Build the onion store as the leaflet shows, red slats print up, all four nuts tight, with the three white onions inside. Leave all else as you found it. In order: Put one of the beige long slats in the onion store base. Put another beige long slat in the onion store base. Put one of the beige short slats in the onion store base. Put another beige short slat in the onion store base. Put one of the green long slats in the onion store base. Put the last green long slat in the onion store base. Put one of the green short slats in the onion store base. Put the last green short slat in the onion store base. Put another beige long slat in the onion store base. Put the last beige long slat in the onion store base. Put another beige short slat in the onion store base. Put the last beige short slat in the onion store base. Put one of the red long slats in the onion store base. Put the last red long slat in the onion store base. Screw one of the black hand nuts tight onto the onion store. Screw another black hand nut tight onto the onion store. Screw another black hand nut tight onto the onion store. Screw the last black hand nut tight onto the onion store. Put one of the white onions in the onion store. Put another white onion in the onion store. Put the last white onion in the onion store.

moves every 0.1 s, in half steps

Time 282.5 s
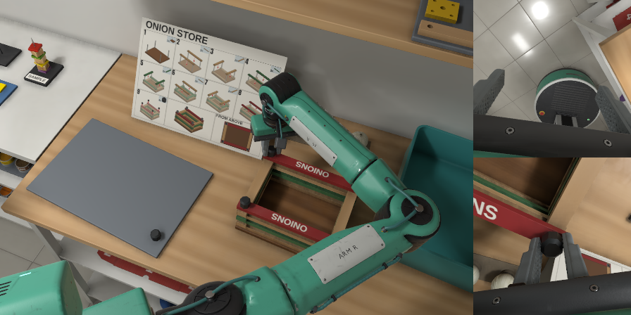C554 R528732424500600501401500487025e584688351 L324714380500600500591500542110e294671292

R499498497500608500500
R499498497500612500500
R499498497498612499500
R497498497498612499500
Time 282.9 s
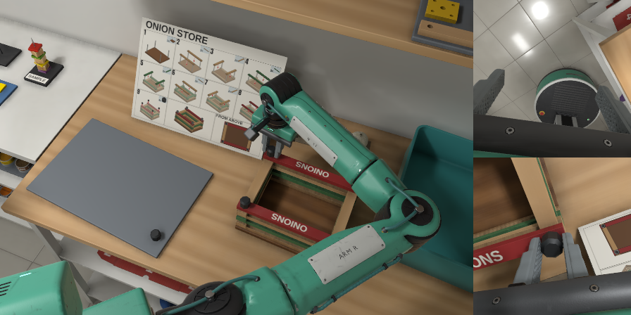C554 R528732424500600500422500563025e584688350 L324714380500600500591500542110e294671292

R497498497499614497500
R497498497501614498500
R497498497501612498500
R497498497500612500500
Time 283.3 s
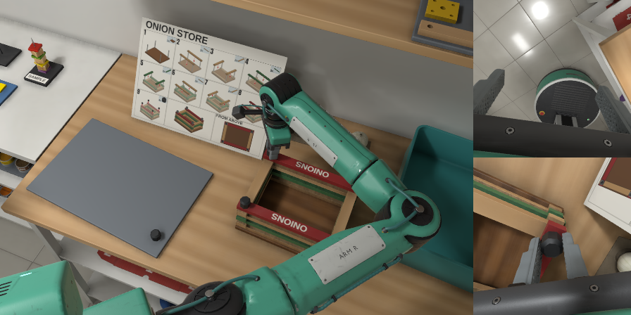C554 R528732424500600501492499600025e584688350 L324714380500600500591500541110e294671292

R496498498500612500500
R496498498498612499500
R496498498498614499500
R498498499500614500500
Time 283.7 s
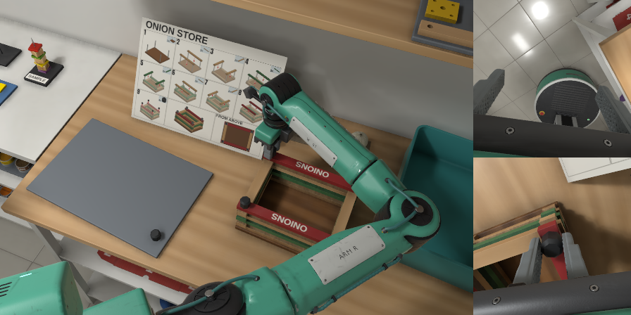C554 R528732424500600500559500581025e584688351 L324714379500600500591500542110e294671292

R498498499500612500500
R498498499500612500500
R498498499500614500500
R498498499500614500500
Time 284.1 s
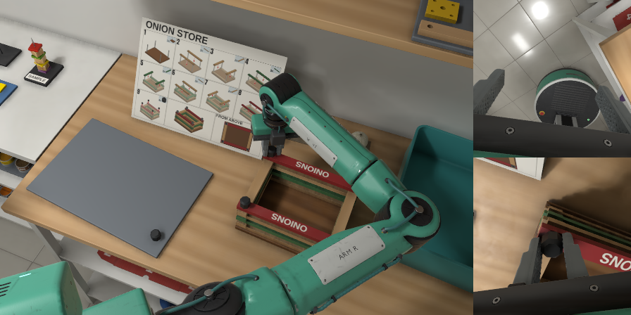C554 R528732424500600500600500503025e584688350 L324714379500600500591500542110e294671292

R498498499501612498500e498500508
R498498499501612498500
R498498499501612498500
R500498500499614497500
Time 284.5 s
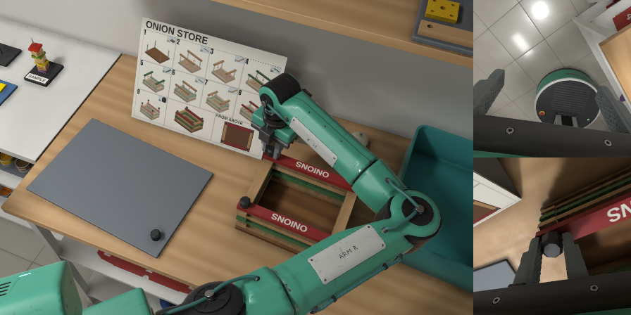C554 R528732424500600501578501437025e584688350 L324714380500600500591500542110e294671292

R500498500499614497500
R500498500501612498500
R500498500501612498500
R500498500500614500500
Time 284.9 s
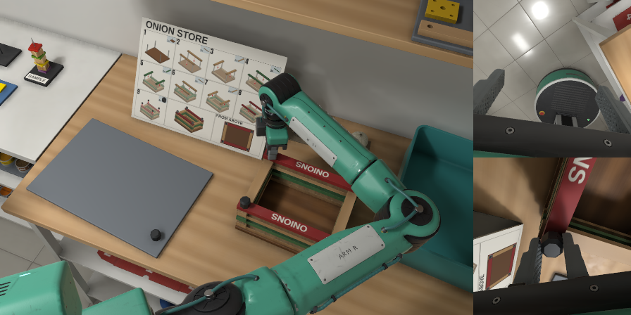C554 R528733424500600501508501400025e584688351 L324714379500600500591500542110e294671292

R501498498500614500500
R501498498498606499500
R499498497498568499500
hold
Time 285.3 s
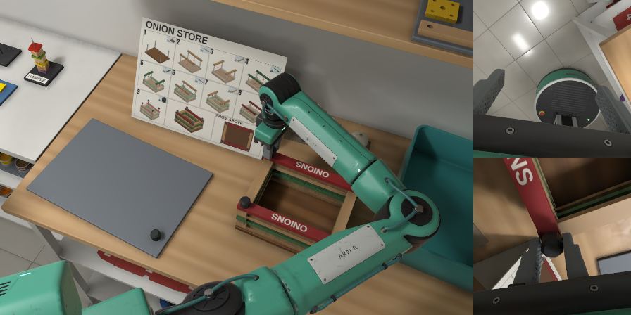C554 R528733424500600501441500419025e584688351 L324714380500600500591500542110e294671292

R499498497500504500500
hold
hold
R499498497500490500510
R499498497500474500508
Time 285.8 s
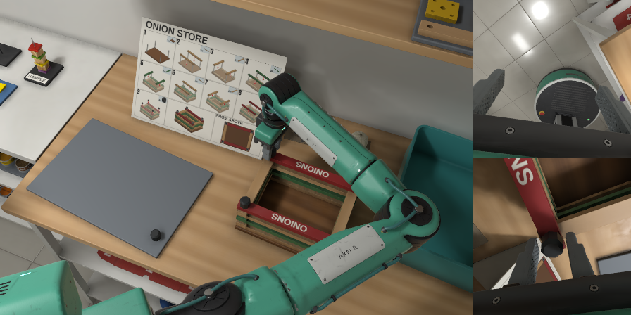C554 R528733424500600501445501417035e584688351 L324714380500600500591500542110e294671292

R499498497500440500500
R499498497500408500500
R499496497500392500500
R501496498500388500500
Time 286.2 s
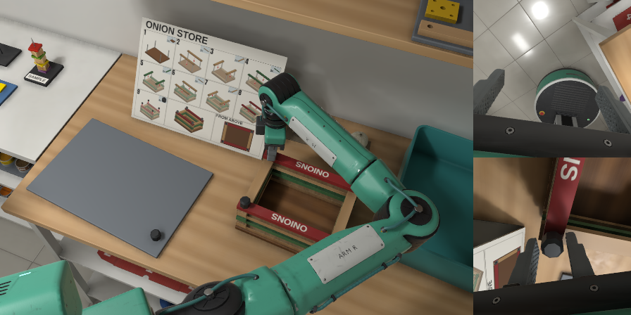C554 R528733424500600500507500400033e584688351 L324714380500600500591500542110e294671292

R501498498500388500500
R499498497500388500500
R499498497500386500500e498496504 Le503504503
R500498496501386503500
